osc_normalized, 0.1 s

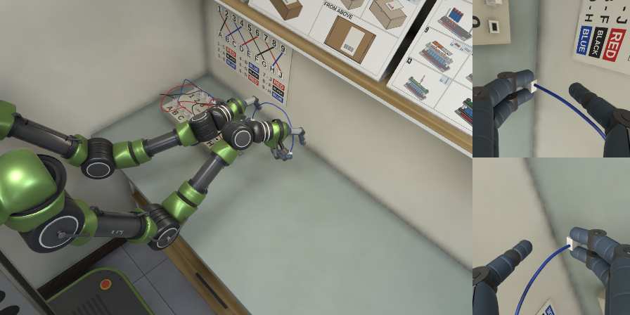R 802 -265 203, 58 -22 -78, -74 26 -62, 43, tips 0 -31 146, 12 29 146, -12 29 147. L 824 -52 182, 78 0 -62, 62 1 78, 40, tips 0 29 145, 12 -28 146, -12 -28 147. Base. Camera 65 -834 1218, 43 49 -76, 76 -66 0

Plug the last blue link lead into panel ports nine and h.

[0.002, 0.002, -0.001, 0.000, 0.000, 0.000, 0.32, 0.000, 0.000, 0.000, 0.000, 0.000, 0.000, 0.000, 0.000, 0.000, 0.002, 0.001, -0.002, 0.000, 0.000, 0.000, 0.38, 0.000, 0.000, 0.000, 0.000, 0.000, 0.000, 0.000, 0.007, -0.001, 0.009, 0.086, 0.000]
